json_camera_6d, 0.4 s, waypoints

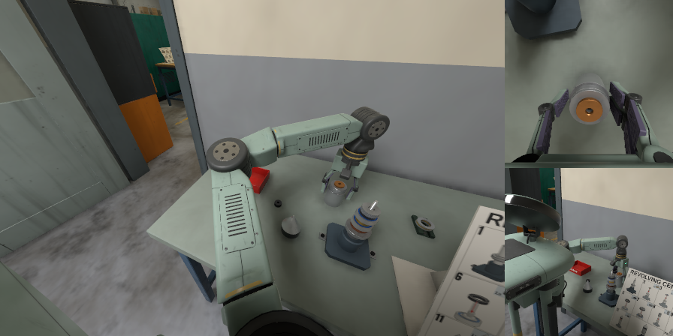R 293 78 583, 0 78 62, -83 -35 43, 68. Base. Camera 481, 0 -78 -62
{"arm": {"position": [0.293, 0.078, 0.583], "rotation": [-0.552, 0.519, -0.652, -0.834, -0.345, 0.431], "gripper": 0.068}, "base": [0.000, 0.000, 0.000]}

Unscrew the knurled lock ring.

{"arm": {"position": [0.290, -0.001, 0.487], "rotation": [-0.775, 0.396, -0.493, -0.632, -0.482, 0.606], "gripper": 0.068}, "base": [0.000, 0.000, 0.000]}
